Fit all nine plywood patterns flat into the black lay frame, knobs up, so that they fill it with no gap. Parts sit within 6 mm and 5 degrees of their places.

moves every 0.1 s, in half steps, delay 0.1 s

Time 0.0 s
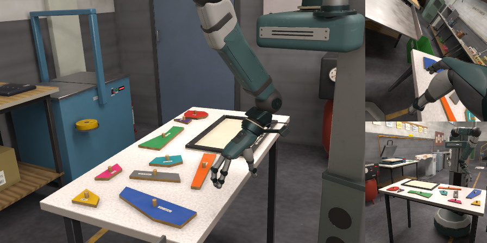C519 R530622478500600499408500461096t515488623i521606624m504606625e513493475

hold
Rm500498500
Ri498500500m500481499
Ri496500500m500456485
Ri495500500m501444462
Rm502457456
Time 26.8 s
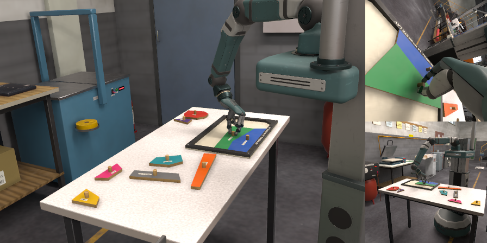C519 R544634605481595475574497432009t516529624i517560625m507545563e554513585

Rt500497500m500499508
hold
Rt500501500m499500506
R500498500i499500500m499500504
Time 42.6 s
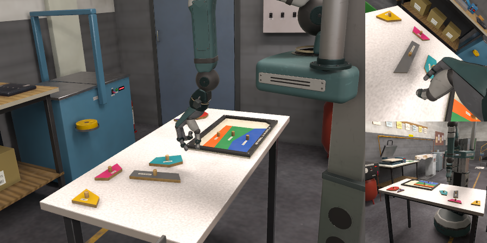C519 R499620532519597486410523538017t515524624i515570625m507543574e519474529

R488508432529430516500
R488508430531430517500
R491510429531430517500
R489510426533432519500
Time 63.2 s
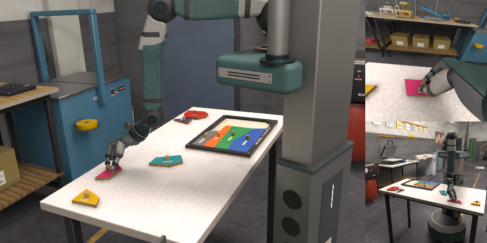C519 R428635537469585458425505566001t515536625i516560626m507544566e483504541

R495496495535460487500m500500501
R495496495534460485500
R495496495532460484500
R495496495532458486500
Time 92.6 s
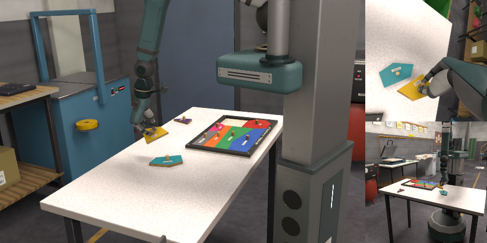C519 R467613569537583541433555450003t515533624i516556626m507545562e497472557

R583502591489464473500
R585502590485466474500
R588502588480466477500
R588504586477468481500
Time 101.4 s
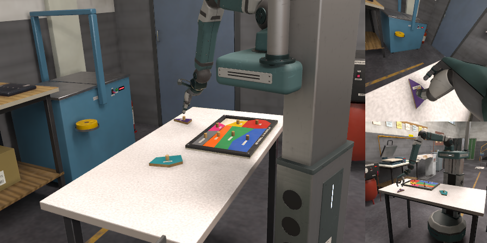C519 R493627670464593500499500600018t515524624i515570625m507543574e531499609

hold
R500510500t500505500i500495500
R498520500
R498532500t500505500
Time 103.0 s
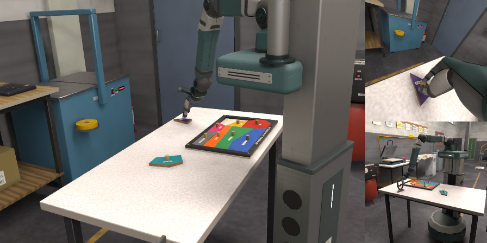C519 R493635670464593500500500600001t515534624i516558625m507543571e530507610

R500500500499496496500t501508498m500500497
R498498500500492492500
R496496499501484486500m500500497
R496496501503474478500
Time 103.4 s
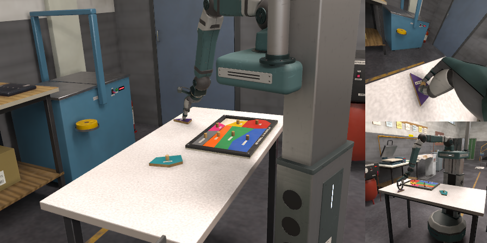C519 R493635670470595498493500600001t515534624i516558626m507544568e530506610

R493498503503466474500
R493498503506462471500t501509498m500500497
R494498499508460471500
R494498499510458471500
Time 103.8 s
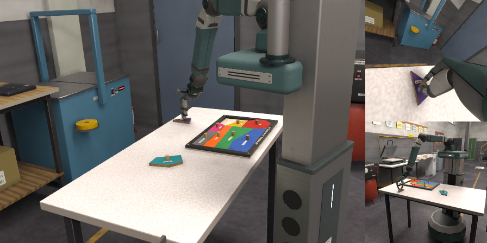C519 R492635670491600497466500594001t515534625i516558626m507544565e529505609

R495500497512458472500m500501498
R495500497514458474500
R495500495516458475500t500507498i501493498
R495500495517460477500t500505499i501496499m500500501
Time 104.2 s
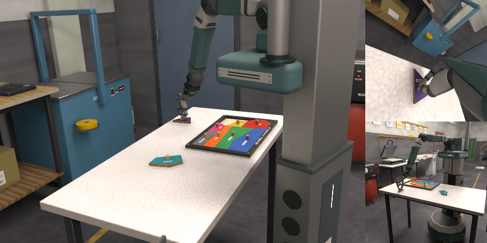C519 R492635670510599508439500579002t516534625i516558626m507545563e527505609

R497502495517464479500t499504499m500499503
R499502496516470483500m499499504
R498500498512480490500
R498500498508488493500
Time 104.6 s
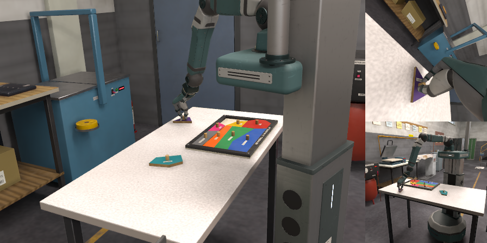C519 R492635669519596522423500564002t516534625i516558626m506544566e526505608

hold
hold
hold
R500490500
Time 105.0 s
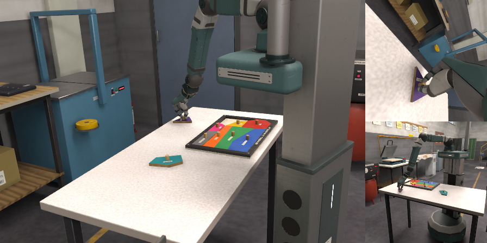C519 R492635669519595524422500562002t516534625i516558626m506544567e526505608

R500474500500502502500
R502452500
R506432501498504502500
R526426501486520507500
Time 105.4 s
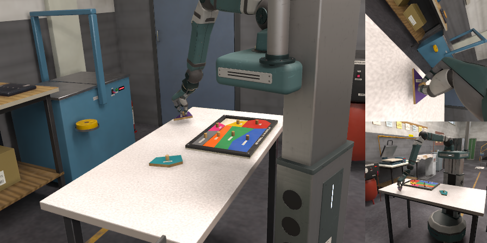C519 R492626669519596523423500564002t515534625i516558626m506544567e527496607

R547432502475538513500
R556452504468550516500
R556474504466554515500t500506498i500494498
R553488503466556515500t500505498i500495498
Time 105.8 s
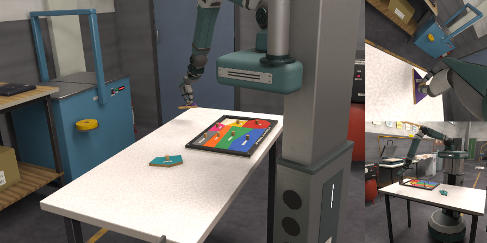C519 R502615669512599497447509584002t515534625i516558626m506544567e534485606

R549490502468556514500
R549492502471556512500m500500501
R547494502471558512500t501505499i501496499
R545496499471560510500
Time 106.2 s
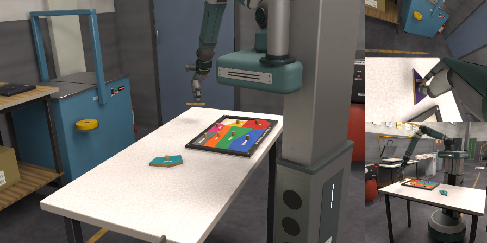C519 R512614668495596473484526595002t515534624i516558625m506544568e540483608

R543496499472558508500
R543496499472558506500
R544498497472560504500
R542498497474562505500
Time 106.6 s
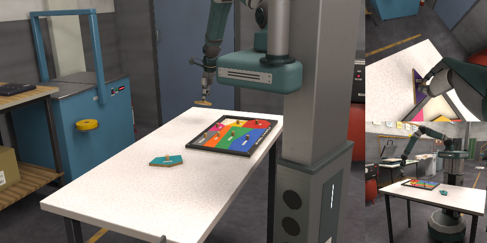C519 R520613667475588460523545586002t515535624i516559626m506544568e545484610

R540500494475560503500
R540500494475560501500
R539500492476560499500
R539500492476560497500
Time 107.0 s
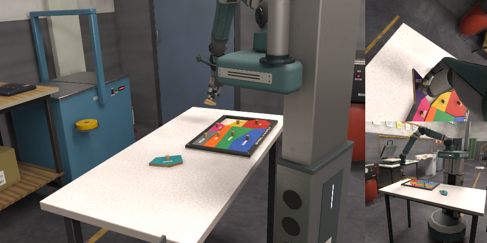C519 R527612666457581461556559558002t515535624i516559626m506544568e549485612

R537500491477562495500
R537502491477562493500
R535502491478560489500
R535504489476560487500
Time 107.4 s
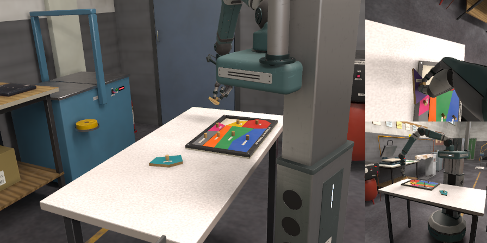C519 R535613664445578470577561517002t515535624i516559626m506544568e553487613

R535504489477560485500
R533504489477558483500
R533504489477558481500
R535504489478558479500t501505499i500494498
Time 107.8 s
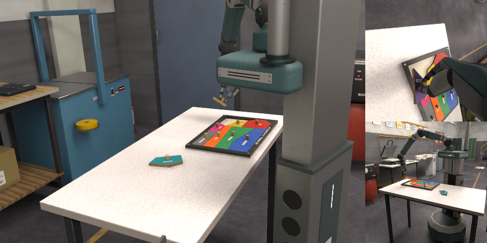C519 R543613662444581482582550472002t515535624i516559626m506544568e556492615

R535504489478558477500i500493498m500500499
R535504489477556475500t502506498
R535506489477556473500t501508498i501492498m500501498
R537510487478554471500i501492497m500501497
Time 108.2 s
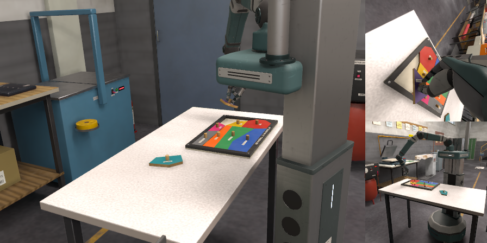C519 R551615660454588490569528433001t516535624i516558626m506544567e559499617

R539512488478552469500
R539518490481546472500m500500497
R535522491485538476500
R528524492489526483500t501507498i501494498
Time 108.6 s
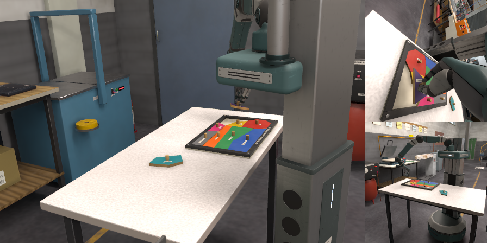C519 R560619658470595490545505411002t516534625i516558625m506545563e563509619

R520524494492516488500t501505499i501496499m500500501
R509520498495508493500m500500503
R502514498t500504499m500499504
R500508500500500500500
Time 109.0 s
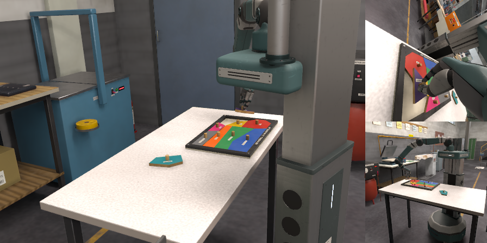C519 R563623657474596489538499408002t516534625i516558626m506544566e564516619

R500502500
hold
hold
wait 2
R500506500504498503500
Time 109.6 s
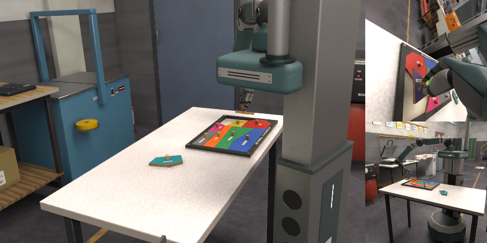C519 R563623657474596489538500408002t515534625i516558626m506544567e565516619

R500514498505496503500
R500522498504496503500
R500526500502496502500
R500524502
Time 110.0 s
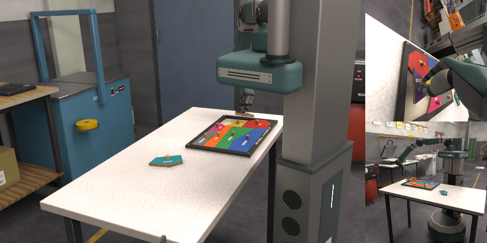C519 R563627657472595491541503409002t515534625i516558626m506544567e565518619

R500520500
R502516500
R502516502
R500516502
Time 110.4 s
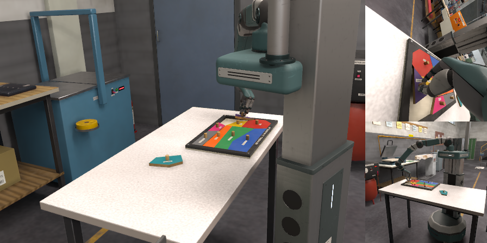C519 R563631658472595491541503409002t515534625i516558626m506544567e565522619

R496516501
R499514496
R505510495
R511504494500500502500
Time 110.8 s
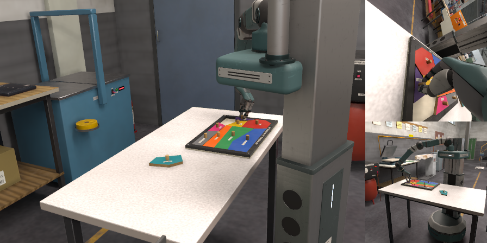C519 R563634657472595491541503409002t515534625i516558626m506544567e565525619

R513500495
R509500496500500502500
R506500499
hold
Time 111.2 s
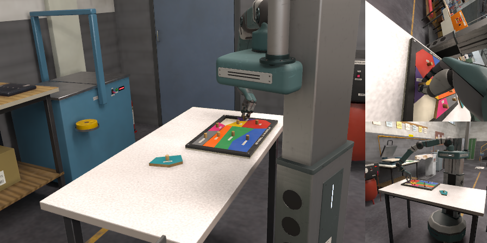C519 R565634656470595490541503409002t515534625i516558625m506544567e566524619

hold
Rt502505499i500496499m500500501
hold
Rt501504499i500497499
Rt500501500i500499500
Rt499499500i500501500m500500499
Rt500496500i500503500
Rt500495500i500505500
Rt500495500i499506500m500500502
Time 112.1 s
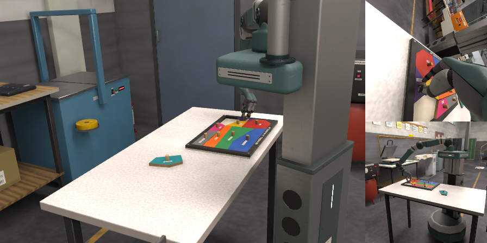C519 R565634656470595490541503409006t515531625i516561626m506544567e566524619

Rt500497500i499504500
hold
Rt500500499m500500502
Rm500500502
Rm500500502
Rm500500502
Rm500500502
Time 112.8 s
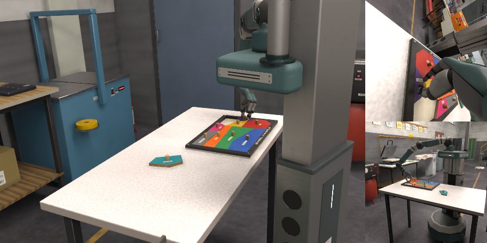C519 R565634656470595490541503409011t515528624i515565626m506543572e566524619

Rm500500502
Rm500500502
R500498498t500496501i500504500m500500502
R500490500
R498476500t500497500
R486460491502494502500
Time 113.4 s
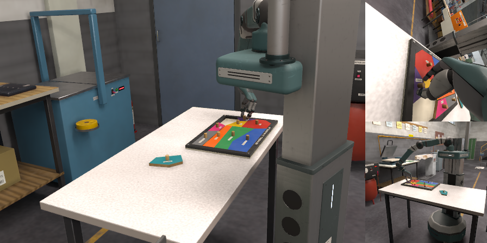C519 R565632656470595490541504409016t515525625i515568626m506543574e566522619

R470452475507486506500
R444456454514474511500
R422466434521462515500
R412478424525452519500
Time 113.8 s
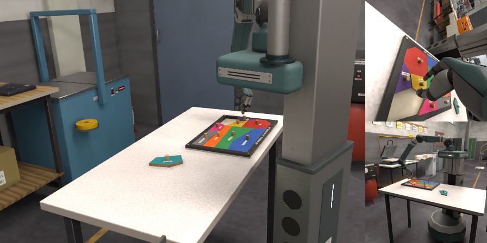C519 R554623648465593494556516418016t515525624i515569626m506543574e559499617

R414486423526446522500
R424490425528446522500
R431490428528444522500
R437492431528444520500
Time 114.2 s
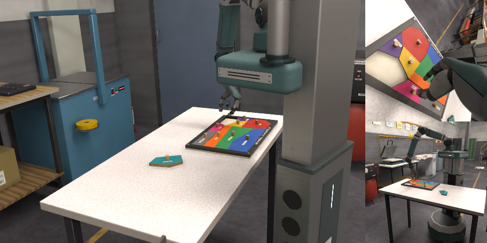C519 R536620632452588496578540452016t515525624i515569626m506543574e547481609

R440494434529444518500
R443496439527444518500
R447496440527444516500
R449498442527444516500
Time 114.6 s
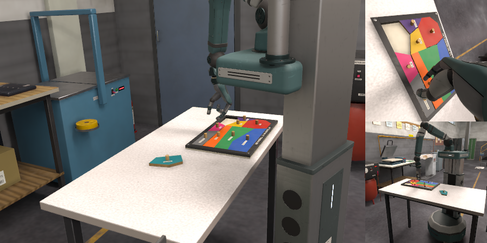C519 R523619618443582491582557496016t515525624i515569626m506543574e537473602

R449498442529444516500
R447500442530442514500
R447500440530442514500
R447502440530444512500
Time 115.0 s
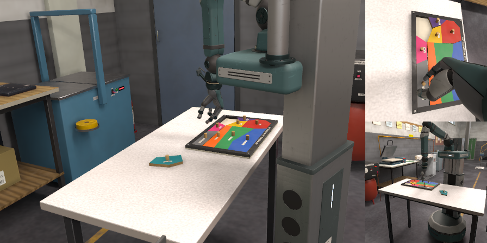C519 R512619605440578483567561542016t515525624i515569626m506543574e527473596

R447502440530444512500
R446504435530444512500
R447506434530444512500
R445506433530444512500
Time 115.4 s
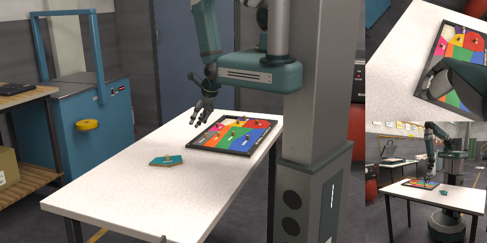C519 R502620592442577475537552577016t515525624i515569626m506543574e515478590

R445506431532444513500
R446508427532444513500
R444508425532444515500
R443510421530444514500
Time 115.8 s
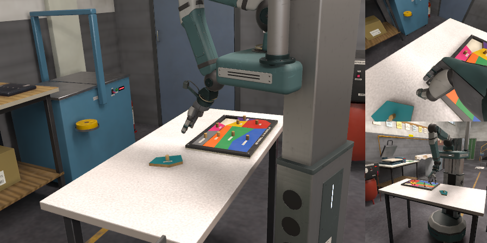C519 R491621577446579470496534594016t515525624i515569626m506543574e501488581

R444512419530444514500
R449514424526452514500
R455516431520460512500
R466518446512470509500
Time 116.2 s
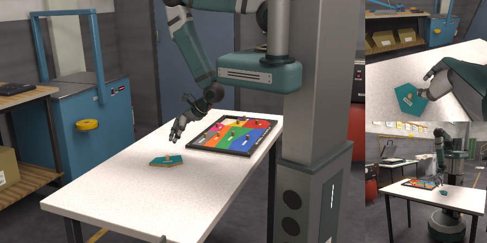C519 R481624561451580466460514591016t515525624i515569626m506543574e491498567

R477518462507480506500
R488514479503490505500
R494510491502496502500
hold
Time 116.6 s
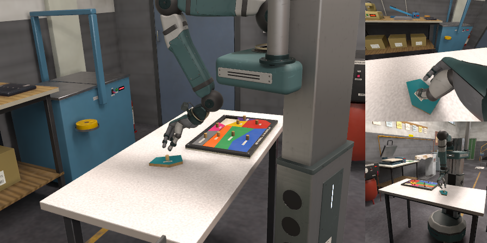C519 R478627556452580465451509587016t515525624i515569626m506543574e488503562

hold
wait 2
R500510500t500505500i500494500
R498522500500500502500
R498532500t500505500i500494500
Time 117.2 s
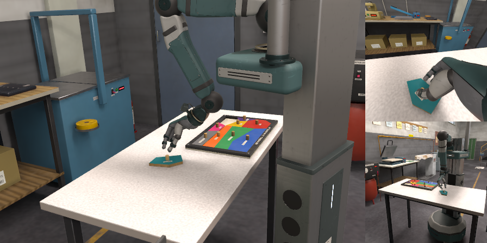C519 R477629556452580465451509587013t515527624i515566626m506543574e487505562

R500536500t500504500i500493500
R502530500t500504500i501494500
R502518500i501493500
R500508500t500504500i501493500
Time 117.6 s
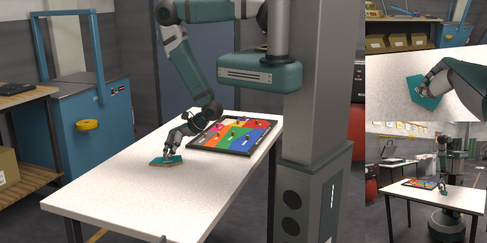C519 R477635556451580465451509587004t515532624i516559626m506543574e487512562

Rt500501500i500497499
Rt500504498i501494497m500500499
Rt501508498i502491496m500500497
Rt501509497
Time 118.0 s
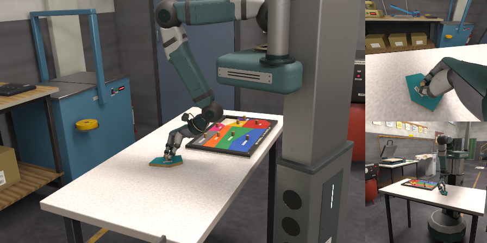C519 R477636556451580465451509587003t515532624i516556626m506543574e487512562

Rt501511498i501491497m500500497
Rt501509498m500500497
R500498500502498498500t500506499i500493498m500500497
R500496500507494495500t500505499i501493498m500500497
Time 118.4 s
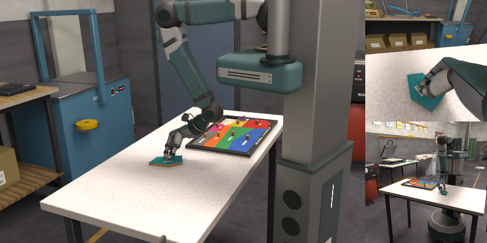C519 R477636556451580465451509587002t515533624i516557626m506544570e487512562

R498496500512486492500
R496496499519478488500
R495496497524470485500
R495496497526464481500
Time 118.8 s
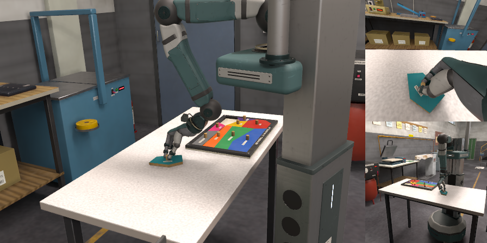C519 R477635556461587468441503580002t515533625i516557626m507544568e487507561

R495496497527462479500
R495496497527462479500
R495498497525460479500
R495498497526460481500
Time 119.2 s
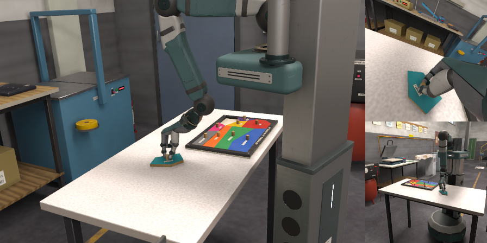C519 R477635555482596479421499561002t516533625i516556626m507544568e487500559

R495498495526458485500
R495498493525458487500
R497498493527458489500
R497498495526458491500
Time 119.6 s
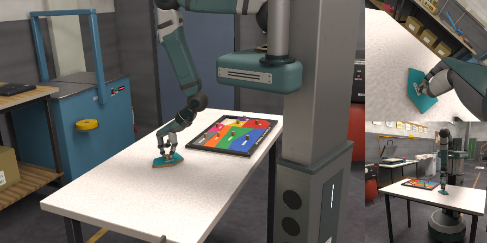C519 R476635555497600495406499535002t516533625i516556626m507544568e487497557

R499500494528458494500
R499500494529458496500
R501500494529458498500
R502500492529460500500
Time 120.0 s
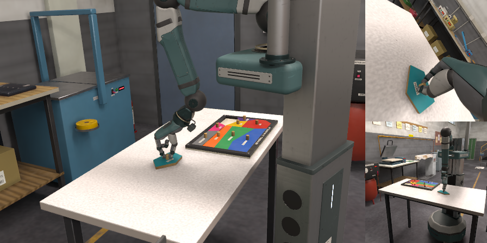C519 R476635555500599516400499504002t516533625i516556626m507544567e486497554

R504502493528462502500
R503504495528466504500
R501504496522474505500
R503504496516482503500
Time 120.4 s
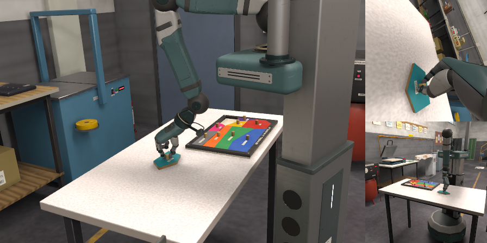C519 R476635554491593534403499477002t516533625i516556626m507544567e485500551

R502502498510488502500
R500500500506492501500
R500500500
hold
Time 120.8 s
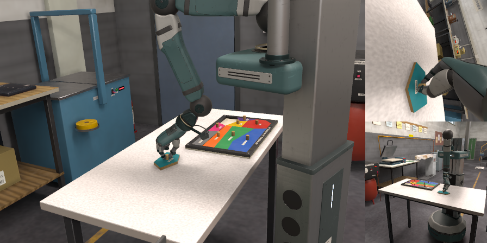C519 R476635554487591540405499470002t516533625i516556626m507544567e485501550

R502500500500500500500
hold
R500500500
hold
Rt499503499i500497499
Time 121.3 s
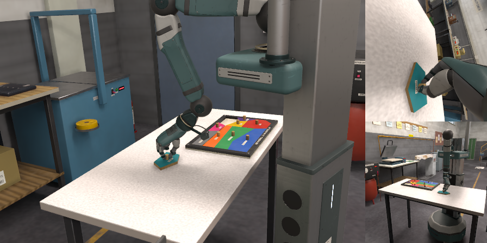C519 R476635554487591540405499469002t516533625i516556626m507544567e485502550

Rt501500500i500501500
Rt500498500i500502500
Rt500496500i499504500
Rt500493500i499509500m500500502
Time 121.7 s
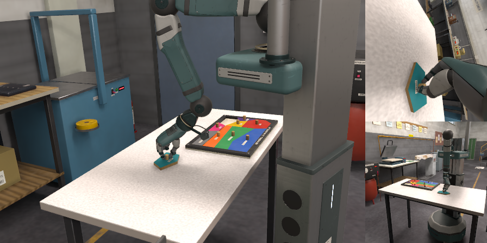C519 R476635554487591540405499469005t516531625i516558626m507544567e485502550

Rt500496500
Rt500499500i500505500m500500502
Rt500502500m500500502
Rm500500502
Rm500500502
Rm500500502
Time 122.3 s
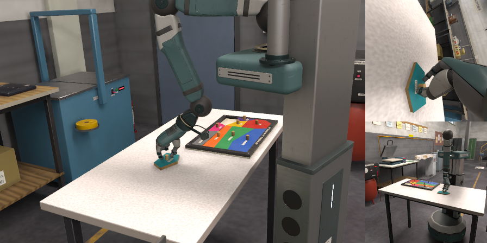C519 R476635554487591540405499469011t516529625i516565626m507543572e485501550

Ri500500499m500500502
Rm500500502
Rm500500502
hold
R500500500498504500500
R500500502494508501500
R499498504487516503500
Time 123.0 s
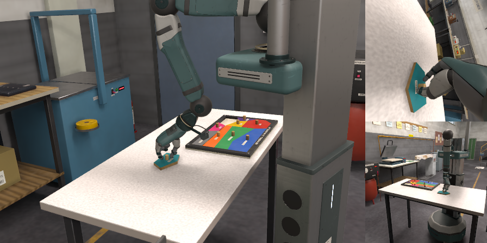C519 R476635554488592538404499472010t516529625i516565625m507543574e485501551

R499498504478526506500
R499498506474534507500
R499498506472536508500
R501498506470538508500
